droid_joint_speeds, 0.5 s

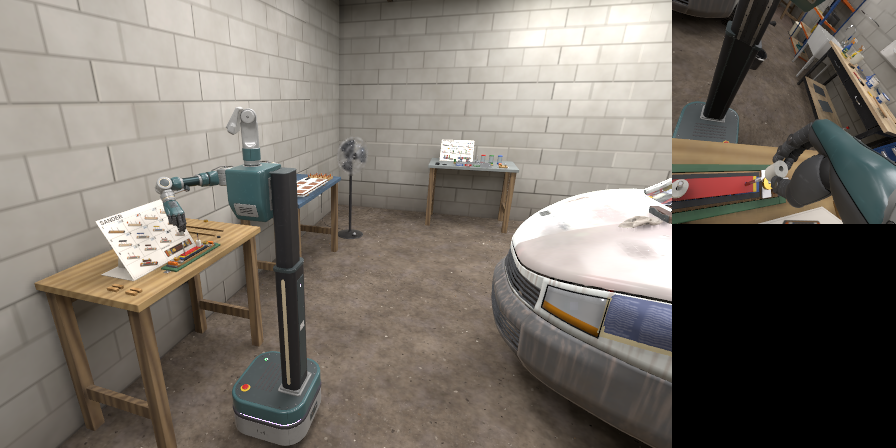R joints 80 23 -85 84 119 -90 -90, 457 24 173, -1 0 -100, -87 50 1, 13, tips 14 31 124, 24 59 126, 7 58 125, -10 43 56, -22 42 51. Torso joints 785. Base. Camera -753 1350 768, 29 -90 -33, -95 -31 0

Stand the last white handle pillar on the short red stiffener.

[-0.04, -0.01, -0.01, -0.03, -0.03, 0.03, -0.02, 0.99, 0.000, 0.000, 0.000, 0.000, 0.000, 0.000, 0.000, 0.000, 0.000, 0.000, 0.000, 0.000, 0.000, 0.000, 0.000, 0.000, 0.000, 0.000, 0.000]
